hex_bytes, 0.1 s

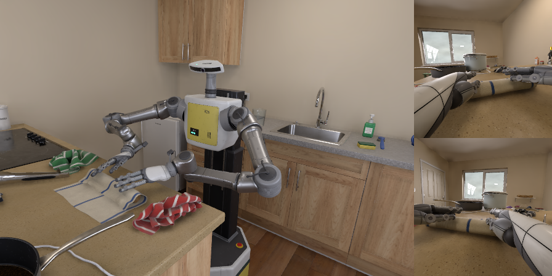R -353 485 966, 27 72 -64, -60 -39 -69, 39, tips 30 105 101, 29 155 105, 5 166 110, -18 157 105. L -273 485 906, -68 73 9, 52 39 76, 40, tips 30 -104 101, 29 -155 105, 5 -165 110, -19 -157 104. Base. Camera 1400, 1 28 96, 100 -4 0

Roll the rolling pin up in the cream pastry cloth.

8047D67EB80B8047F29E480080080080080080080080080080080080080482D7EF7F480780F9D0800800800800800800800800800800800800800800800
